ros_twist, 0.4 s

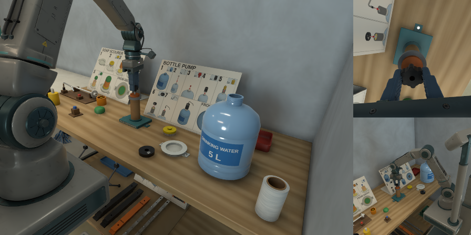R 542 150 173, 0 -1 -100, -94 -34 0, 33. Base. Camera -71 -474 429, 76 49 -42, 56 -83 5

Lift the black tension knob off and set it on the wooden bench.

twist: {linear: {x: -0.089, y: 0.099, z: 0.021}, angular: {x: 0.00, y: 0.00, z: -0.51}}
gripper: {position: 0.023}
cmd_vel: {linear: {x: 0.000, y: 0.000}, angular: {z: 0.000}}
